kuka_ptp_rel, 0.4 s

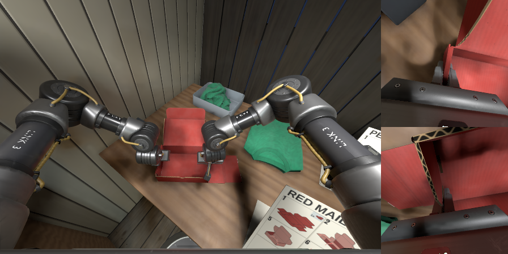R joints 88 6 -125 106 -59 -29 9, 476 -85 21, 31 0 -95, 0 100 0, 2. L joints 87 17 -124 114 -59 -45 2, 501 146 39, 49 -2 -87, -4 -100 0, 9. Torso joints 849. Base. Head 0 48. Camera 125 0 664, 68 0 -74, 0 -100 0

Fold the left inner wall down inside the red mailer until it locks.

R: PTP_REL {A1 0.07, A2 -0.02, A3 0.05, A4 -0.07, A5 -0.03, A6 0.16, A7 -0.04}
R: GRIP(0.5)
L: PTP_REL {A1 -1.08, A2 -0.42, A3 -1.42, A4 -1.96, A5 2.67, A6 -0.14, A7 -2.46}
SET_torso({t1 -0.8})
